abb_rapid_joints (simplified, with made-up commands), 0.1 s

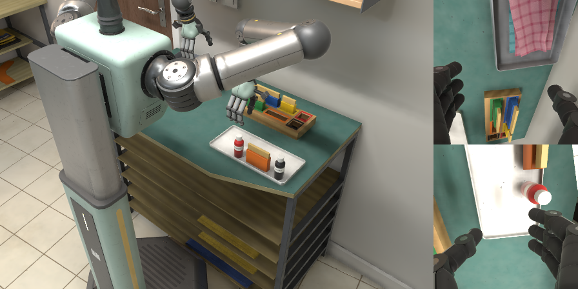R joints 112 41 -115 126 -73 11 -9, 409 -188 134, -8 0 -100, -100 -2 8, 59, tips 0 -40 145, 23 37 147, 0 37 146, -23 37 146. L joints 117 40 -116 108 -63 7 -21, 575 167 197, 24 -14 -96, 97 2 24, 110, tips 0 65 145, 23 -62 147, 0 -63 146, -23 -63 147. Torso joints 771. Base. Camera -571 -910 1016, 58 50 -64, 65 -76 -1
T_ROB_R: MoveAbsJ [111.9,41.2,-115.4,125.8,-72.7,11.3,-8.8], v10, fine, tool0;
T_ROB_R: g_MoveTo 59.1;
T_ROB_R: Set_thumb [0.0,-39.6,144.7];
T_ROB_R: Set_index [23.0,37.0,146.6];
T_ROB_R: Set_middle [0.0,37.1,146.3];
T_ROB_R: Set_ring [-23.0,37.0,146.3];
T_ROB_L: MoveAbsJ [116.5,39.7,-115.7,108.3,-62.8,6.6,-21.1], v10, fine, tool0;
T_ROB_L: g_MoveTo 109.7;
T_ROB_L: Set_thumb [0.0,64.8,144.9];
T_ROB_L: Set_index [23.0,-62.4,146.8];
T_ROB_L: Set_middle [0.0,-62.6,146.3];
T_ROB_L: Set_ring [-23.0,-63.2,146.6];
Set_torso [770.9];
Set_base [0.0,0.0,0.0];

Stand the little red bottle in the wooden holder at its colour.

T_ROB_R: MoveAbsJ [116.2,45.6,-120.3,134.2,-70.3,9.8,-5.7], v400, fine, tool0;
T_ROB_R: g_MoveTo 59.9;
T_ROB_R: Set_thumb [0.0,-39.6,144.8];
T_ROB_R: Set_index [23.0,37.4,146.6];
T_ROB_R: Set_middle [0.0,37.5,146.3];
T_ROB_R: Set_ring [-23.0,36.6,146.4];
T_ROB_L: MoveAbsJ [116.5,39.7,-115.7,108.3,-62.7,6.5,-21.1], v10, fine, tool0;
T_ROB_L: g_MoveTo 110.2;
T_ROB_L: Set_thumb [0.0,64.7,144.9];
T_ROB_L: Set_index [23.0,-62.8,146.7];
T_ROB_L: Set_middle [0.0,-62.7,146.3];
T_ROB_L: Set_ring [-23.0,-62.3,146.2];
Set_base [0.0,-0.1,0.0];
